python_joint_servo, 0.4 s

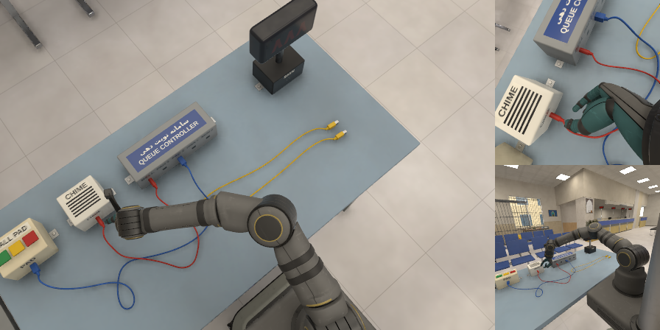R joints 15 64 64 80 105 -53 -7, 605 242 87, 50 65 -58, -2 -66 -75, 10, tips 12 24 105, 13 55 105, 6 37 62. Torso joints 531. Base. Camera 185 129 1183, 27 -22 -94, -63 -77 0
arm.servo_j([0.257, 1.120, 1.109, 1.391, 1.827, -0.924, -0.123])
arm.gripper.move(0.010)
arm.move_thumb(0.012, 0.024, 0.105)
arm.move_index(0.013, 0.055, 0.105)
arm.move_middle(0.006, 0.037, 0.062)
torso.move(0.531)
base.move(0.000, 0.000, 0.000)

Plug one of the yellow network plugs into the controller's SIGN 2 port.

arm.servo_j([0.256, 1.121, 1.109, 1.389, 1.828, -0.926, -0.124])
arm.gripper.move(0.009)
arm.move_thumb(0.013, 0.024, 0.105)
arm.move_middle(0.005, 0.036, 0.061)
base.move(0.000, -0.125, 0.003)
